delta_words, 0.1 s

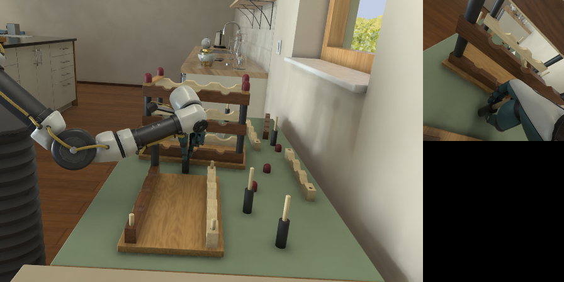R -54 396 1017, 1 100 -1, 17 1 99, 17, tips 15 29 124, 24 61 125, 6 61 125, -10 38 59, -22 41 53. Base. Camera 455, 2 32 95, 100 -7 0

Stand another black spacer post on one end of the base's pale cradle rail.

R right 2 up 19 near 2 tipaway 0 close 15t501513497i499493498m500494498r500500500l500500500 B500500500
